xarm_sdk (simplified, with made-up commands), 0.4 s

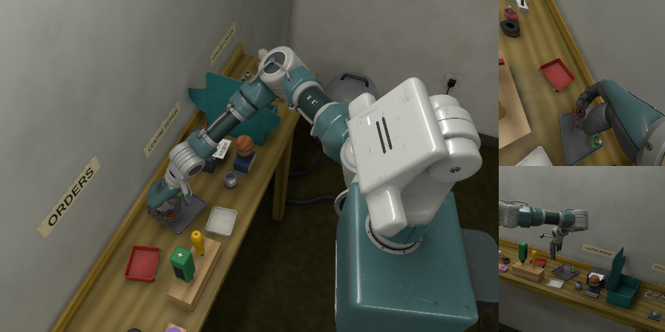R 525 -274 118, -13 -3 -99, 93 35 -14, 22, tips 15 29 124, 23 65 125, 7 67 125, -10 43 56, -22 42 51. Base. Camera 221 311 1185, 8 -59 -81, -99 -12 0
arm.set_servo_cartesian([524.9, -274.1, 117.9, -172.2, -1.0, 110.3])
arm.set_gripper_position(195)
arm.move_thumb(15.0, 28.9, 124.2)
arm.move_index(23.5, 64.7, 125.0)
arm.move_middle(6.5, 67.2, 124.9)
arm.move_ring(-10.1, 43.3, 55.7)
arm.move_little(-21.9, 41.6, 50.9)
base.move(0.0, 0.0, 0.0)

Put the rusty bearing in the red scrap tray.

arm.set_servo_cartesian([554.7, -220.6, 115.8, -170.3, -2.9, 128.5])
arm.set_gripper_position(64)
arm.move_thumb(15.9, 44.3, 119.3)
arm.move_index(22.6, 57.8, 123.1)
arm.move_middle(5.5, 58.2, 121.9)
arm.move_ring(-10.2, 43.6, 55.4)
arm.move_little(-21.4, 41.3, 51.4)
base.move(-0.2, 0.0, 0.0)
